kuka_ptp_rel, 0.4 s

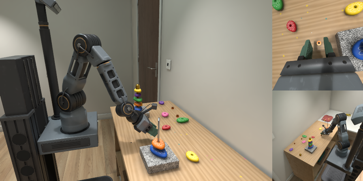R joints 37 20 134 -58 -30 -151, 456 -201 868, 74 -4 -67, -4 -100 1, 36. Torso joints 435. Base. Camera 214 -891 1294, 21 93 -29, 97 -23 -2

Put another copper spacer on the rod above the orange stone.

PTP_REL {A1 -0.71, A2 4.25, A3 -1.84, A4 3.62, A5 -0.88, A6 -3.41}
